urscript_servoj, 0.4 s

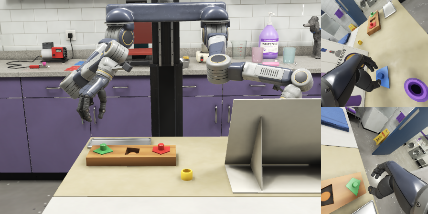R joints 42 57 -64 102 17 -114 75, 516 -276 955, 0 0 -100, 64 -77 0, 31, tips 15 24 124, 23 70 125, 6 70 125, -10 42 59, -22 41 53. L joints -3 70 83 58 -40 -107 -125, 539 322 855, 0 1 -100, -29 96 1, 33, tips 15 -23 124, 24 -71 125, 6 -71 125, -10 -40 66, -21 -39 60. Torso joints 566. Base. Camera 1757 -86 1324, -96 3 -27, 3 100 -2
servoj([0.7401, 0.9868, -1.1184, 1.7718, 0.2915, -1.9828, 1.3057]) # right
rq_move(173) # right
set_thumb([0.015, 0.024, 0.124]) # right
set_index([0.023, 0.070, 0.125]) # right
set_middle([0.006, 0.070, 0.125]) # right
set_ring([-0.010, 0.042, 0.059]) # right
set_little([-0.022, 0.041, 0.053]) # right
servoj([-0.0464, 1.2286, 1.4512, 1.0100, -0.7019, -1.8732, -2.1764]) # left
rq_move(166) # left
set_thumb([0.015, -0.023, 0.124]) # left
set_index([0.024, -0.071, 0.125]) # left
set_middle([0.006, -0.071, 0.125]) # left
set_ring([-0.010, -0.040, 0.066]) # left
set_little([-0.021, -0.039, 0.060]) # left
set_torso([0.566])
set_base([0.000, 0.000, 0.0000])

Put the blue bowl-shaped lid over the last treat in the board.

servoj([1.2164, 0.9414, -1.0824, 1.9883, 0.5441, -1.7655, 0.7456]) # right
rq_move(167) # right
set_thumb([0.015, 0.023, 0.124]) # right
set_ring([-0.010, 0.041, 0.065]) # right
set_little([-0.022, 0.040, 0.058]) # right
servoj([-0.0454, 1.2247, 1.4526, 1.0051, -0.6997, -1.8666, -2.1762]) # left
rq_move(165) # left
set_thumb([0.015, -0.022, 0.124]) # left
set_index([0.024, -0.072, 0.125]) # left
set_little([-0.021, -0.039, 0.059]) # left
set_torso([0.567])
set_base([0.000, 0.000, 0.0002])
